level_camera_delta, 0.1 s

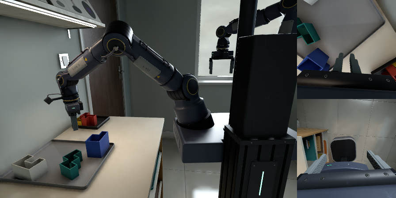R 432 132 1039, 0 100 0, 100 0 -1, 110. L -351 324 731, -1 100 0, -53 -1 85, 17. Base. Camera 431, -1 27 96, 100 3 0

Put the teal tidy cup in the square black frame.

R500500500500500500500 L507500449500481500500 B500500500
